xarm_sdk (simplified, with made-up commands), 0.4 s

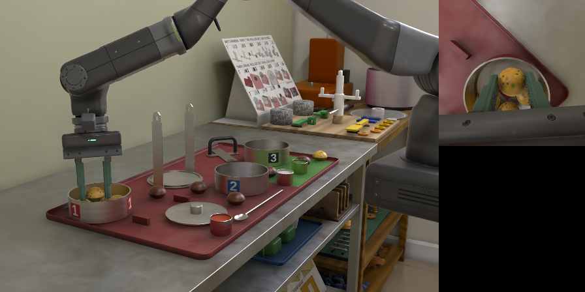R 569 474 59, -15 10 -98, 54 84 0, 37. Base. Camera -274 1073 406, 63 -73 -24, -76 -65 0
arm.set_servo_cartesian([569.2, 474.3, 59.4, 179.9, -10.1, 147.4])
arm.set_gripper_position(285)
base.move(0.0, 0.0, 0.0)

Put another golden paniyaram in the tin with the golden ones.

arm.set_servo_cartesian([572.3, 475.7, 28.2, 180.1, -10.1, 143.0])
arm.set_gripper_position(283)
base.move(-0.1, 0.1, 0.0)
